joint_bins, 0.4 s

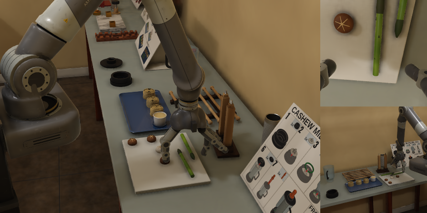R joints -5 40 -18 121 24 27 -32, 500 -90 884, 1 0 -100, 97 -23 1, 107, tips 0 -71 176, 30 125 157, 0 60 178, -30 123 159. Torso joints 847. Base. Camera -104 -1016 1672, 42 77 -49, 88 -48 0

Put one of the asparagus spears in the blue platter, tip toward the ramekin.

131 130 131 128 131 123 126 127 128 137 128 128 128 128 128 116 120 128 128 128 128 128 128 128
